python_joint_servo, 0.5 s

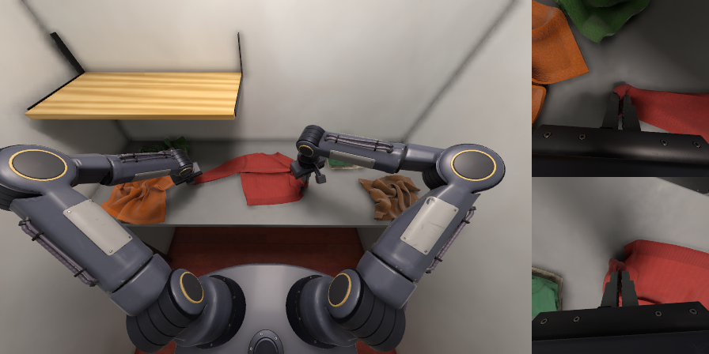R joints 29 47 66 104 -71 81 -142, 470 -154 916, 15 -12 -98, -37 91 -17, 4. L joints 34 37 30 105 -85 43 84, 531 340 829, 37 23 -90, 54 -84 1, 5. Torso joints 462. Base. Head 0 52. Camera 48 0 1468, 61 0 -79, 0 -100 0
right.servo_j([0.501, 0.814, 1.156, 1.819, -1.239, 1.420, -2.473])
right.gripper.move(0.004)
left.servo_j([0.586, 0.649, 0.525, 1.830, -1.479, 0.743, 1.458])
left.gripper.move(0.005)
torso.move(0.462)
base.move(0.000, 0.000, 0.000)
head.move(0.000, 0.908)

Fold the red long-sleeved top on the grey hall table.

right.servo_j([0.610, 0.815, 1.182, 1.674, -1.058, 1.468, -2.501])
right.gripper.move(0.000)
left.gripper.move(0.007)
head.move(0.002, 0.906)
